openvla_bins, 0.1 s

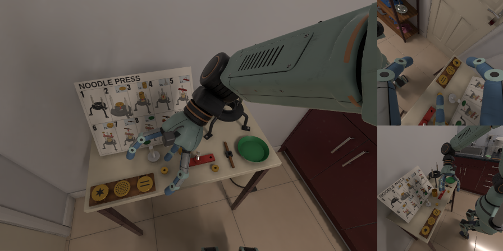R -76 97 423, -58 76 30, -51 -63 59, 116, tips 0 -67 147, 57 33 147, -57 33 147. Base. Camera 653, 0 -62 -78

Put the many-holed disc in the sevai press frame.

119 136 143 139 129 105 177 128 130 128 126 126 128 130 126 128 128 128 128
